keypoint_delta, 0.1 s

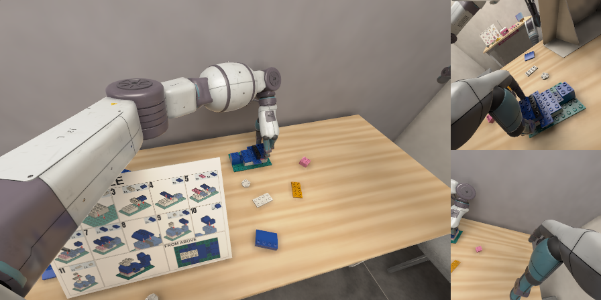R 485 191 344, 0 100 0, 19 0 98, 85, tips 21 -14 152, 22 129 153, 9 55 93. L 148 536 523, -1 100 0, -23 0 97, 36, tips 21 -20 153, 21 -97 154, 9 -56 79. Base. Head 11 46. Camera 595, 0 72 69, 100 0 0

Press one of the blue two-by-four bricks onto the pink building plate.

R500500500501500505499500496t500500500i500500500m500500500 L500510500503500485497500515t502472495i504528495m500501501 B500500500 E499500
